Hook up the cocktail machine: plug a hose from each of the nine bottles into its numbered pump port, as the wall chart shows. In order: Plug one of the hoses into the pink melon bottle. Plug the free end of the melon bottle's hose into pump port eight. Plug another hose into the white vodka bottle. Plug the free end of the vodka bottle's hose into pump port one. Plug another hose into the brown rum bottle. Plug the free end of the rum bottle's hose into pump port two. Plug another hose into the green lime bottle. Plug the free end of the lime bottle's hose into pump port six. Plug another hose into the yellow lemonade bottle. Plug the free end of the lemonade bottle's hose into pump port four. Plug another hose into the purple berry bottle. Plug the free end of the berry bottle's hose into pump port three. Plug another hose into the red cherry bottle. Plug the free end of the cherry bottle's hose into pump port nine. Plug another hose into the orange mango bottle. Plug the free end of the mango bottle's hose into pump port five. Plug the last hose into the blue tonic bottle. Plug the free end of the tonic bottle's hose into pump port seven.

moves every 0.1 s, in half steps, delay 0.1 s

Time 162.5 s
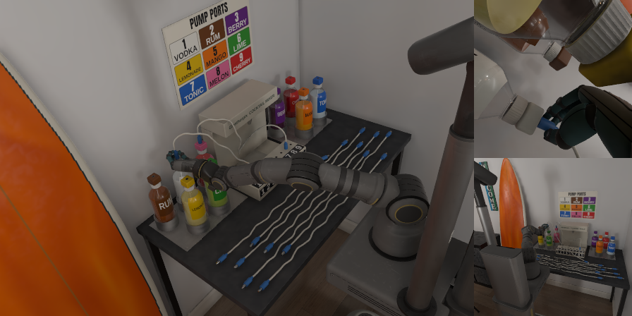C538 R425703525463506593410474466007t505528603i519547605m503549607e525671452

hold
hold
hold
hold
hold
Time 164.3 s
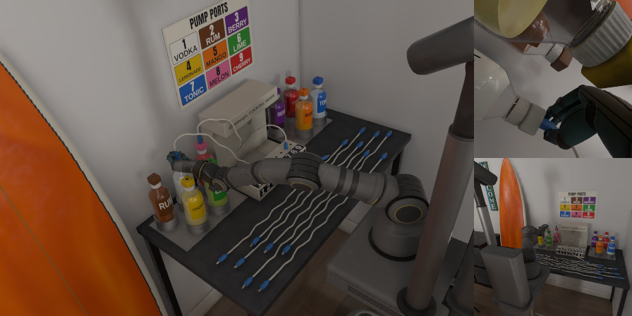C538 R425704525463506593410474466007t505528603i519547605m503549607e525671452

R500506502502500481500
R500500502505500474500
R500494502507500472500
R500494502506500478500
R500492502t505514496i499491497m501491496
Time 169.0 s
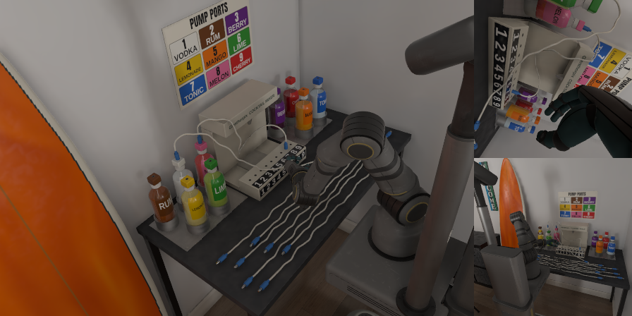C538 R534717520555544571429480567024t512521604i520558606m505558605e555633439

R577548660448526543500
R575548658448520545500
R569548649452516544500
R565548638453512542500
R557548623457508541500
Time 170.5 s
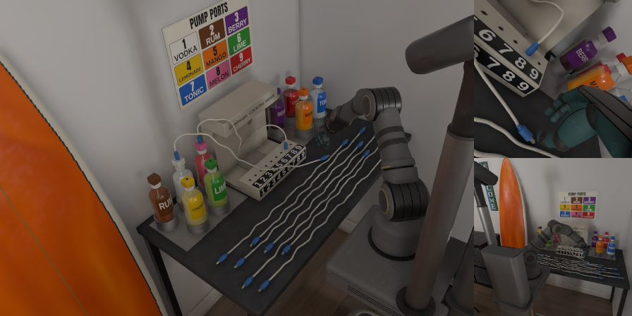C538 R558746577508600505448500586024t512521604i520558606m505558605e584651493

hold
hold
hold
R500500500
R500500498
hold
R498500498
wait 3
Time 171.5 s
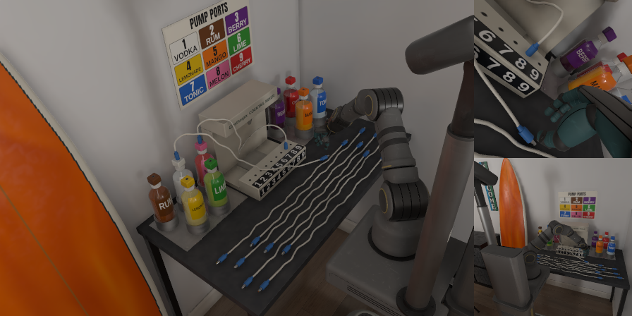C538 R558746577507600505448500585024t512521604i520558606m505558605e584651493

R500514500
R500530500498500500500
R498554500498500502500
R498568502497500505500
R496570503
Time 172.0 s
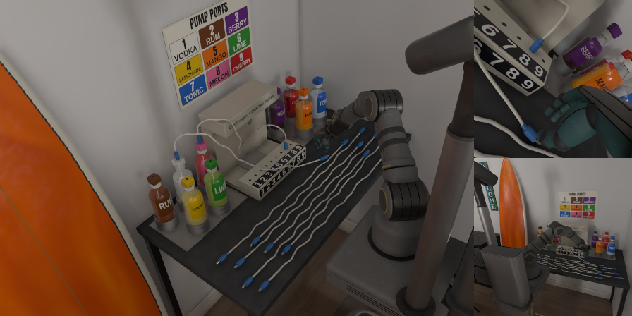C538 R558752577506600504448500585024t512521604i520558606m505558605e585655495

R498562502
R496542503
R498524502
R497512505
R497508505500498500500
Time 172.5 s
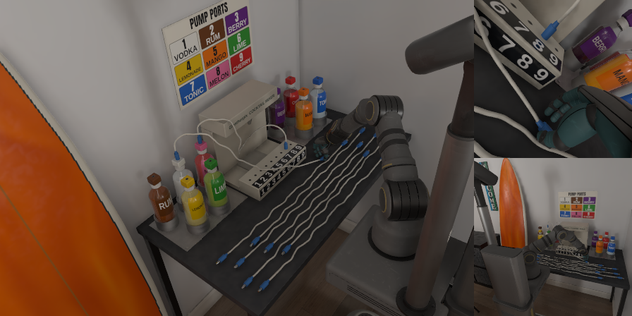C538 R557760577505600503448500585024t512521604i520558606m505558605e587661499

R497510505
R496510503
R498508502
hold
hold
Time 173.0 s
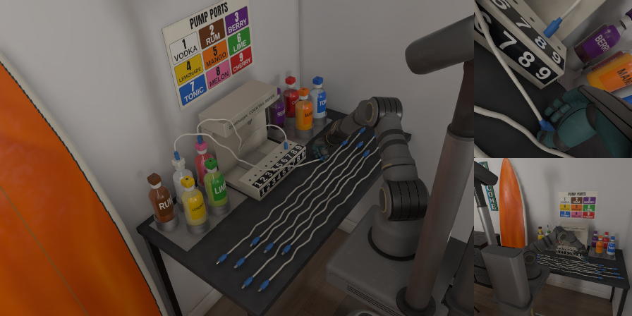C538 R557762578505600503447500585024t512521604i520557605m505558605e587663500

Rt500503500i500497500m500497500
Rt500505500i500494500m500495500
Rm500495500
Rt500504500i500494500m500495500
Rt500504500i500494500m500495500
Rt500504500i499494500m500495500
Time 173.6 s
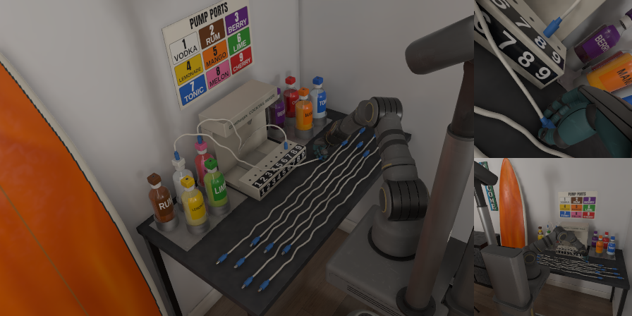C538 R557762578505600503447500585013t512526605i521551606m505552606e587663500

Rt500499500i499493500m500500499
Ri500493499m500500499
Rt501510497i499495498m500495498
Rt502519494i498494497m500491497
R500500500t503524491i497493496m499489496
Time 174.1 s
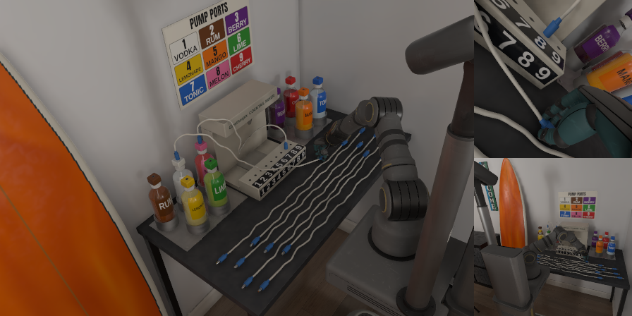C538 R557762578505600503447500585009t512526605i520546606m505550605e587663500

R500496500i498492496
R500490500t503521492i498491496
R500480500i498490496m500489495
R500470500
R500464500
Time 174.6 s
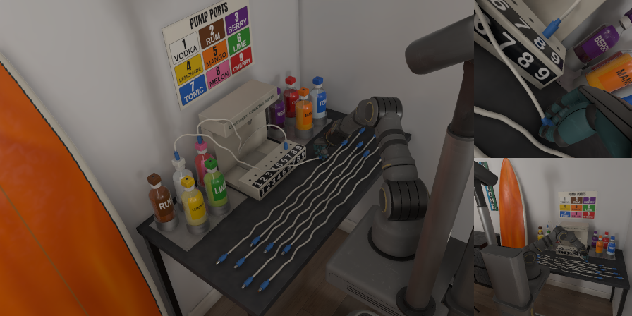C538 R557760578505600503447500585008t513528604i520547605m505549606e587661499

R498464500
R498472500
hold
hold
hold
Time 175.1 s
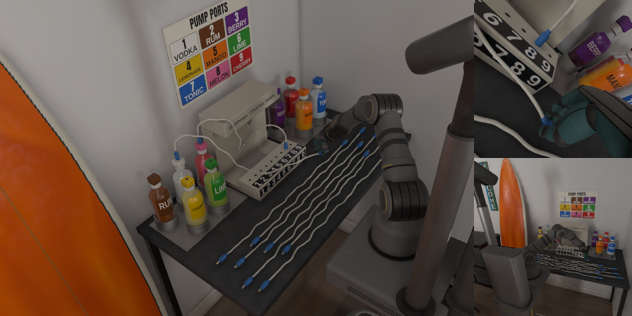C538 R557755578505600503447500585008t513528604i520547605m506549606e586658497

hold
R500490498
R497476496500502502500
R485440487506506507500
R471406475511510512500
R446374454518518521500
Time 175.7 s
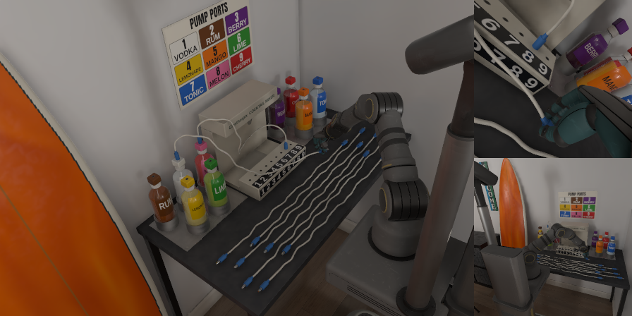C538 R556751577504600504448498586008t513528604i520547605m506549606e586653494

R424360436522524528500
R402358420525530534500
R390366410524536538500e512420406
R379376408523542542500
R375384409522546547500
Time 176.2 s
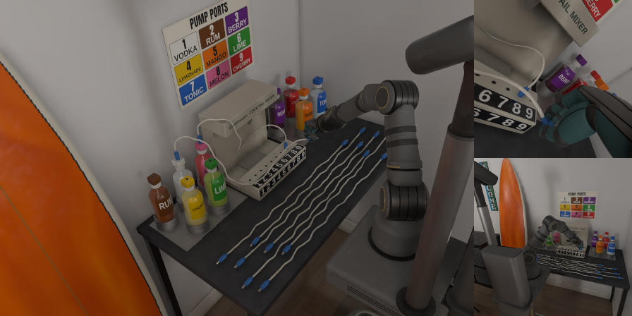C538 R540725565486597520467477591008t513528604i520547605m506549606e589637478

R373394417517552552500
R371402428510556557500
R374416442500562561500
R376432454490564561500e456506505
R382460461475568558500e454524536
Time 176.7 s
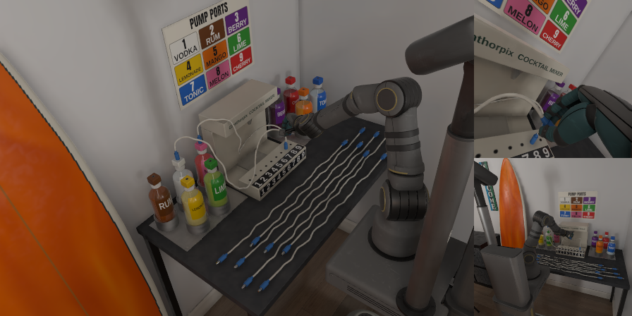C538 R515706551464586536511465593008t513528604i520547605m506549606e581632469

R385490464460568555500
R388534461451562549500
R393572456450554545500
R414598456472536544500
R435606460501520545500
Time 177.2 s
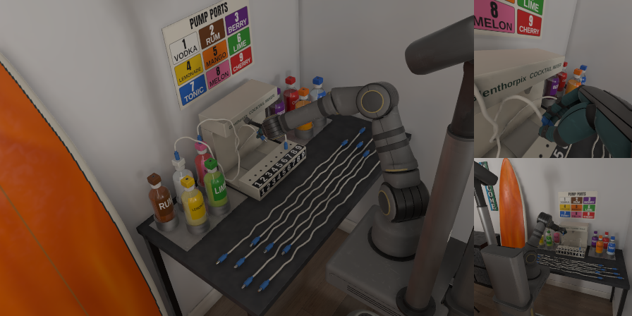C538 R494707544450580533554499584008t513528604i520547605m506549606e570641480

R459602468528504545500
R474594473544494546500
R485586478553488549500e458560537
R491578484555484552500
R493564487554480554500
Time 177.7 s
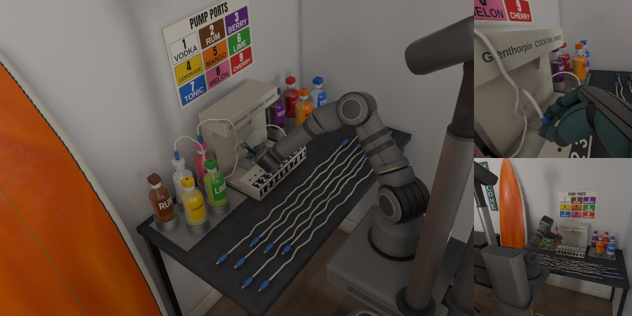C538 R486725539432556547557500582008t513528604i520547606m506549605e561651486

R496548491550478553500
R496530493537482543500
R499516494527486531500
R499506496
hold
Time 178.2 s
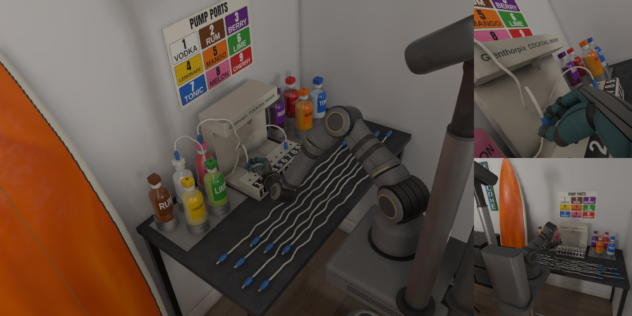C538 R485732538415520549548492587008t514528604i520547606m506549605e556663492

hold
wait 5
R500498502
hold
Rt500521492i498489496
hold
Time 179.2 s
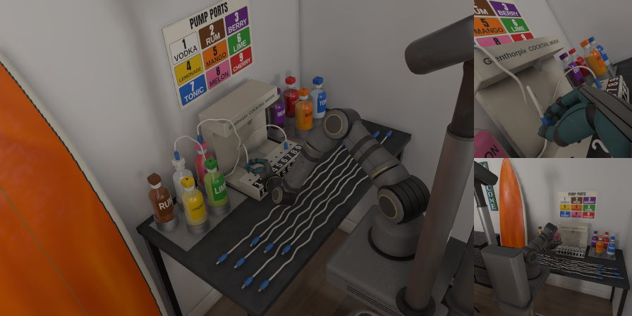C538 R485732537414517548548491588008t514528604i520547606m506549605e556664492

R502500502
hold
Rt502521492
hold
R500504500
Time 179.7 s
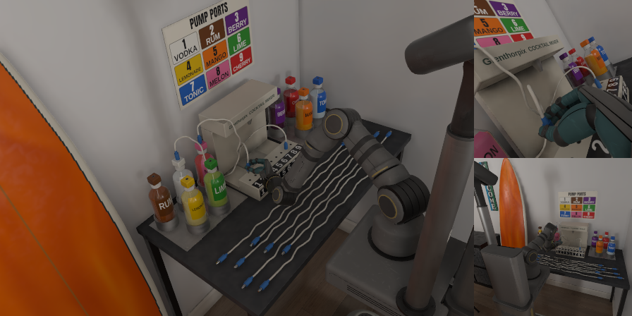C538 R485732538414517548548491587007t513528604i520546606m506549605e556664492

R500512500
R500522502
R502534502
R502542502
R502542502
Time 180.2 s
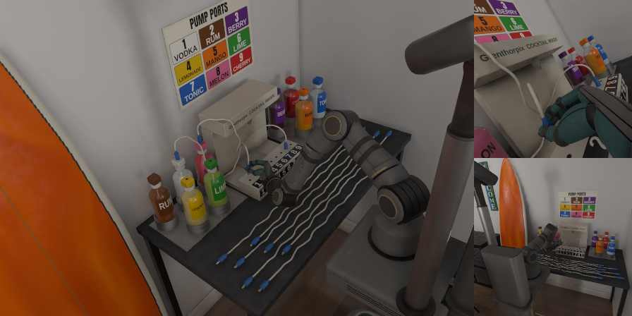C538 R485735538414517548548491588007t514528604i520546606m506549605e555667493

R502538502
R502528500
R500518500500500498500
R498512500496500493500
R498508502
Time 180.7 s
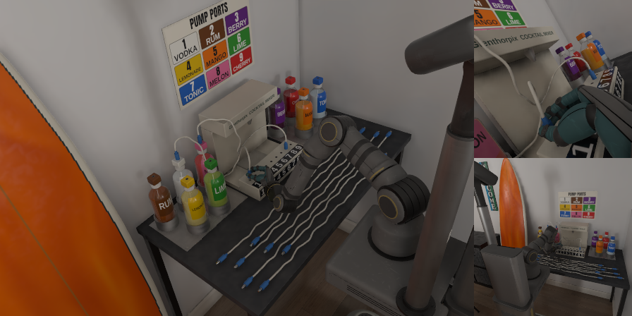C538 R485741538414518548548491587007t514528604i520546606m506549605e554671494

R498504502496500493500
hold
hold
hold
hold
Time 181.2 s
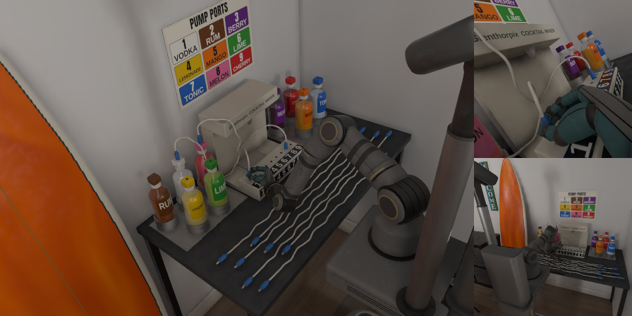C538 R485742538415521548547491588007t514528604i521546606m506549605e554671493

R500510498504500497500
R497518496509500494500
R497528496514500491500
R495534495520500488500
R495534495522500487500
R494536493520500486500t498520492i496487494m498489495
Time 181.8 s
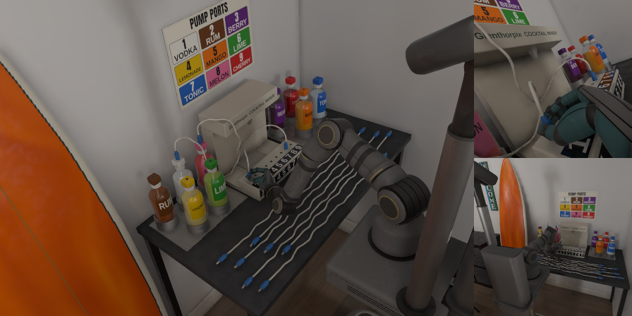C538 R485744538416520550547482586007t517529604i521548606m506550606e550675493

R497534495514500489500
Rt497518492i496485494
hold
hold
hold
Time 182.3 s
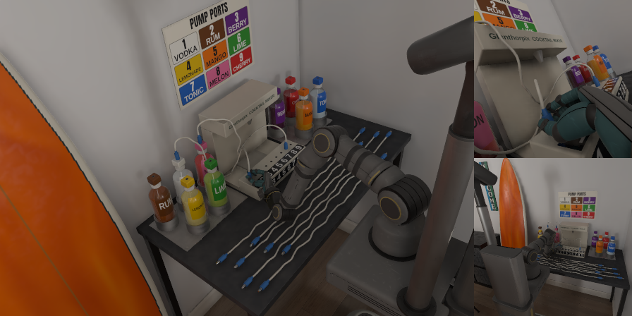C538 R484746537417519552546471584005t521535602i524553607m505551606e548679492

hold
R502508500488500502500
R504500501479500506500
R505496503474500511500
R507492505472500514500
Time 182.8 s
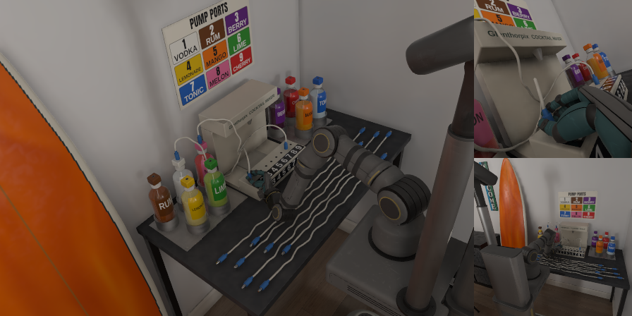C538 R484746537417521551547476585005t520534603i524552607m505551606e550677493

R507492505478500511500t497516493i494486495
R505492503485500507500t498513495i496490497m500490496
R505494503t501505499i499498500m500497499
Rt502501499i502502500m500501500
Rt502500499i502503500m500502500
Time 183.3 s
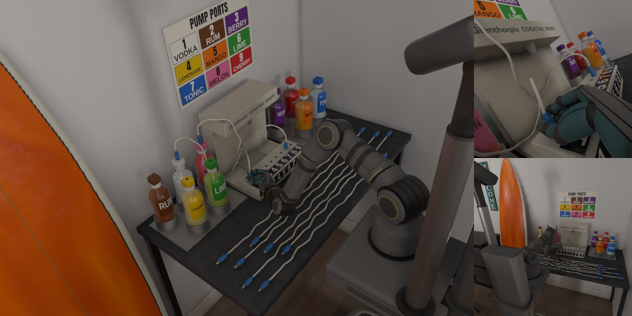C538 R484745538415522549547489587007t517531604i522549607m504551607e552673493

Rt502500499i501504500m500502500
Rt501500500i501504500m500503500
Rt500496500i500507500m500505500
Rt497493500i498505499m500503499
Rt495492500i497503499m501501499
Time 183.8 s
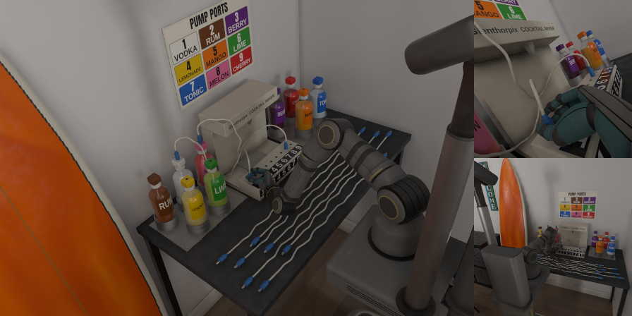C538 R485745538415522549547489587017t518527604i523556606m504556607e552673494

Rt496496501i497500500m501500499
Rt497500501i498499500
hold
R502500500t499500500i500500499m500501500
R507498496
R516494491i500501500
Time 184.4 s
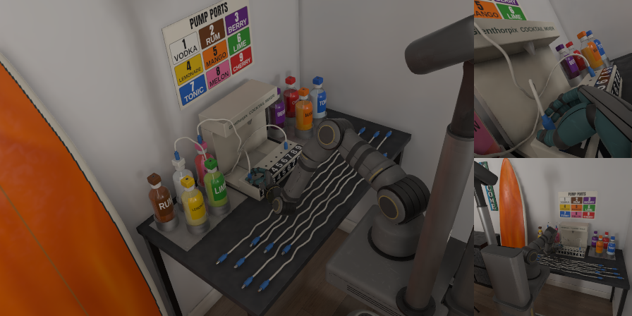C538 R485745538415522549547489587022t513522605i520557605m505557606e552673494

R538488476t500499500
R563480461
R590472443
R610464431e545442499
R620462417499502494500e546438495
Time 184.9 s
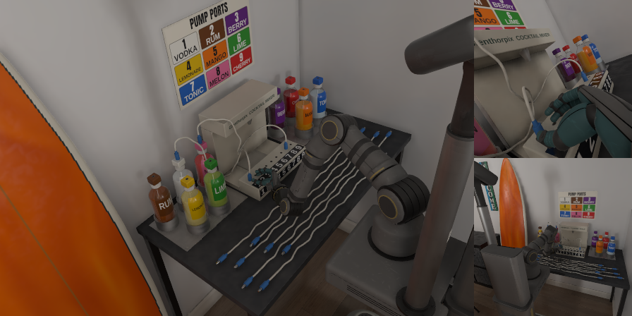C538 R495742532415522549547489587024t513521605i520558605m505557606e557666493

R619468404496506482500
R592490390490512461500
R555516379488512441500
R513538365485504427500
R481550357486490421500
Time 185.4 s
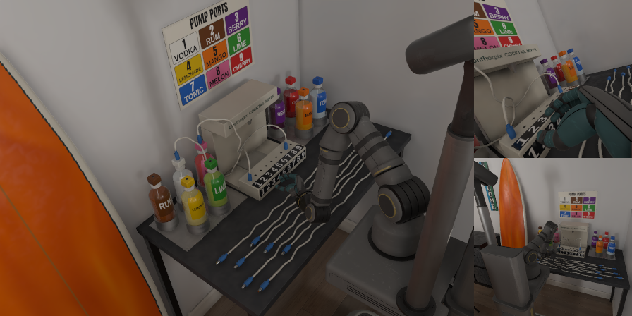C538 R513740513424539551549484586024t513521605i520558605m505557606e559658490

R455550350491468426500
R437544351497450435500e432512457
R422532357503434446500e440506453
R414518366509424455500e451496451
R404504379512418459500e465478448
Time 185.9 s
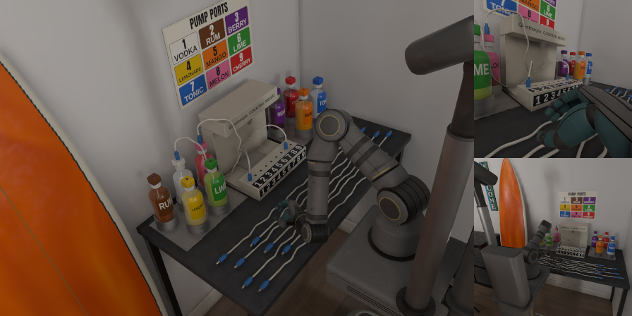C538 R504749485438571534517470594024t513521605i520558605m505557606e546659481

R396490388514416460500e481462447
R388478402516418458500
R379468416513420454500
R375460436510428449500
R372458454503438444500
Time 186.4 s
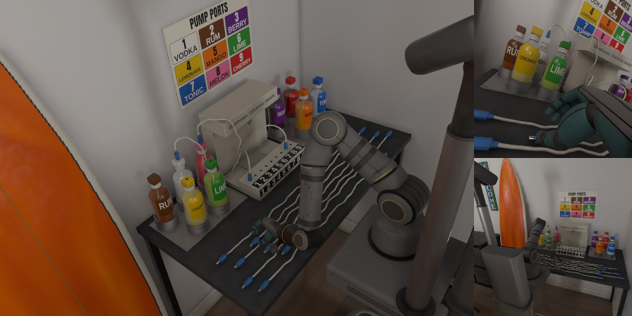C538 R484748465449585511459465584024t513521605i520558605m505557606e545650472

R381460477496452442500
R391466495490464443500
R407484506486474450500
R427502513483480458500
R452518514486488470500
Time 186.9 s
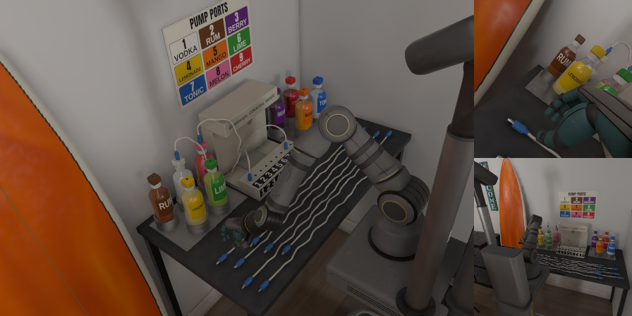C538 R465743461482598499429488570024t513521605i520558605m505557606e546646467

R474524511490492482500
R489520508
R497512505497498496500
hold
hold
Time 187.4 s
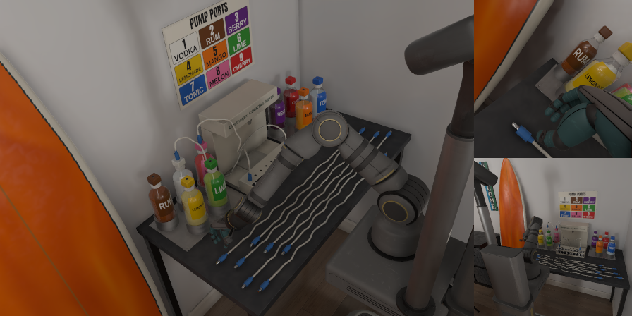C538 R460746462493599492425499566024t513521605i520558605m505557606e543650469

hold
R502518500
R502540500
R502568500500502498500e472544512
R502586500
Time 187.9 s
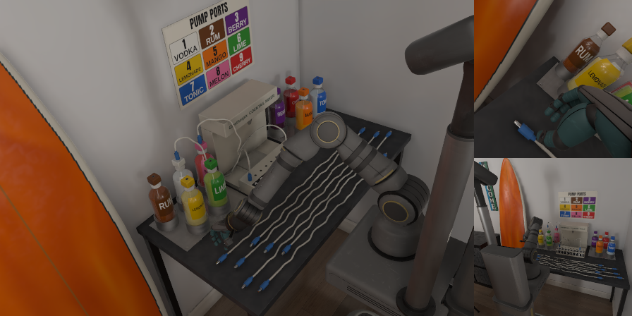C538 R460751462493599492425500567024t513521605i520558605m505557606e541653469

R502580500
R502562500
R500536500
hold
hold
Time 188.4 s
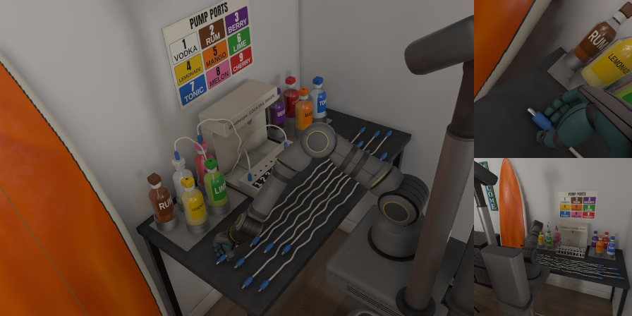C538 R460762462493599492426500567024t513521605i520558605m505557605e537660470

hold
Rm500501500
Rt500503500i500497500m500498500
Rt500506500i500495500m500496500
Ri500495500
Rt500505500i500494500m500496500
Rt500505500i500494500m500496501
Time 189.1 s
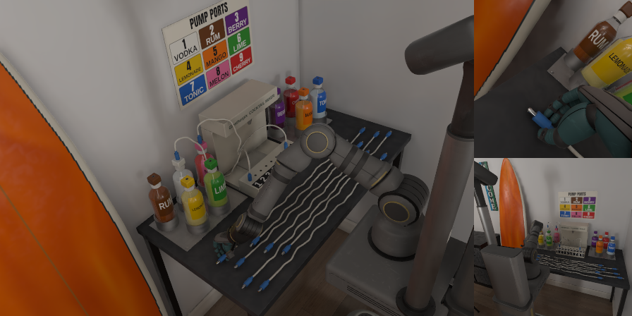C538 R460762462493599493426500567015t513526605i520553606m505554605e536660470

Rt500501500i500499500m500496501
Rt500500499m500496500
Rm500495500
Rm500495500
Rt500505499i500496499m500499499
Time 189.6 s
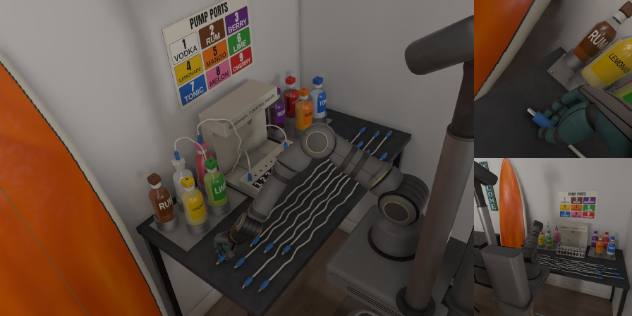C538 R460762462493599493426500567012t513526604i520552606m505549605e536660470

Rt501513497i499493498m500497498
Rt502520493i498490496m499494496
Rt502520492i498490496m499492496
R502496500m499491496
R502490502
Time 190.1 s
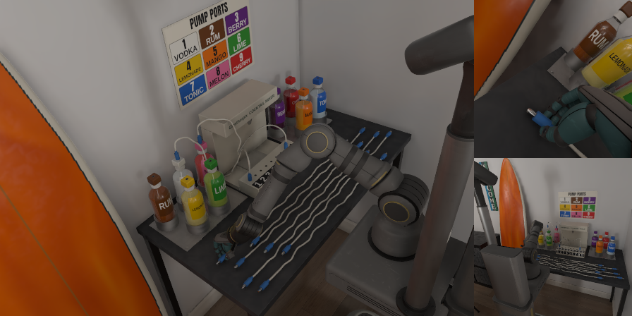C538 R460762462493599492426500567008t512529604i520550605m505549604e536660470

R502480502
R500470502
R500464500
R500462500
R502472500
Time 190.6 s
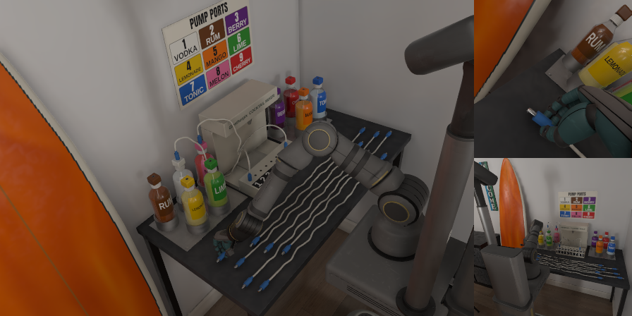C538 R460758462493599492426500567008t512529604i520550605m505548605e538657470

hold
hold
hold
R500498502
hold
R500496502
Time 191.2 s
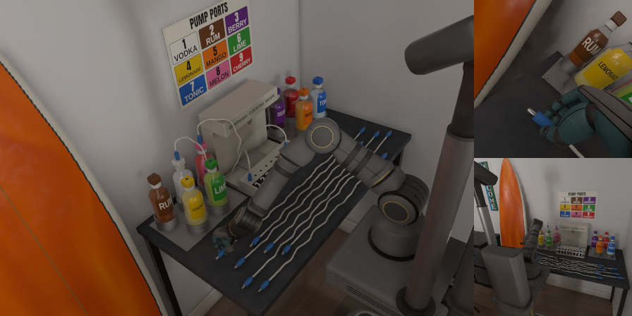C538 R460755462494599492426500567008t512529604i520550605m505548605e539656470

R498490502
R496478503502498502500
R483450506513494504500
R465420509526488505500
R442398516542478508500
R423388522559470509500
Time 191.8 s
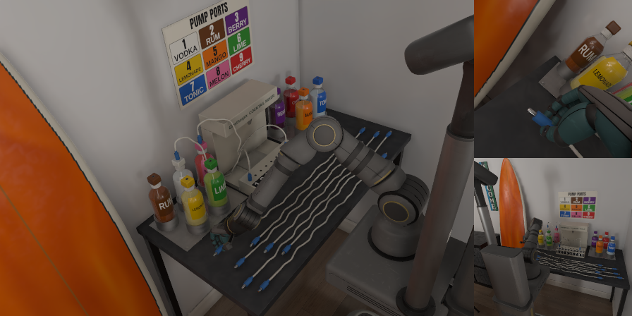C538 R457748463492600499424495564008t512529604i520550605m505548605e540652467

R412388530571464510500
R408392537580462510500
R409394545583462508500
R410396551583462506500
R413394556584464503500
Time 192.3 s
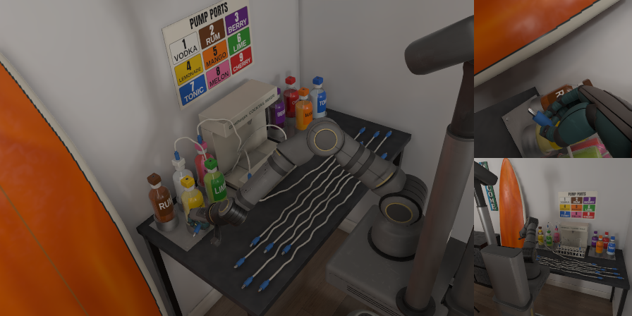C538 R441728470482590541413466536008t512529604i520550605m505548605e537651459

R417394564584466499500e483518487
R422390571583468496500
R426388578580472490500
R427384584579474486500
R430386586578478482500
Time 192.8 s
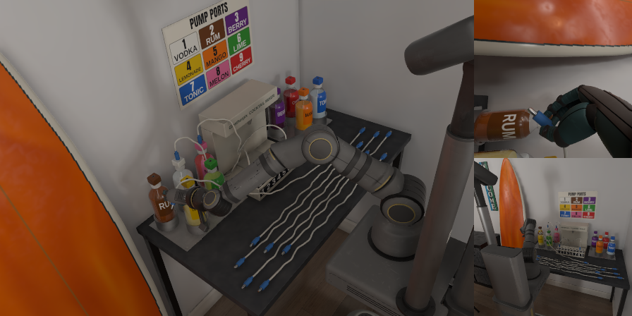C538 R423704485470555578408461492008t513529604i520550605m505548605e534655457

R430390590577482478500
R432402587574486475500
R437430580566490474500
R446462566556492476500
R462492546542494483500
